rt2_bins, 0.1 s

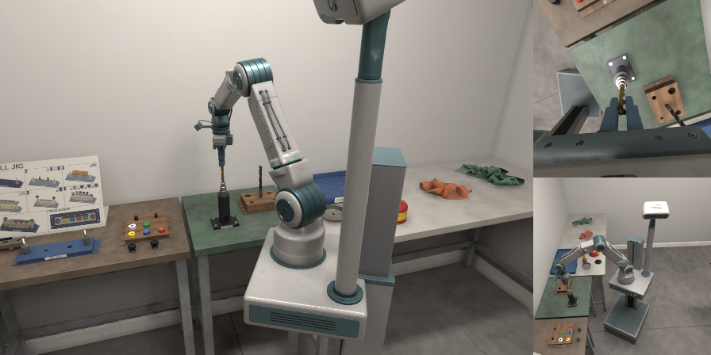R 414 -392 278, 0 0 -100, 18 -98 0, 11. Base. Camera -27 914 801, 18 -90 -39, -98 -20 1

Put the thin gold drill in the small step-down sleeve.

0 127 128 127 128 128 128 152 128 128 128
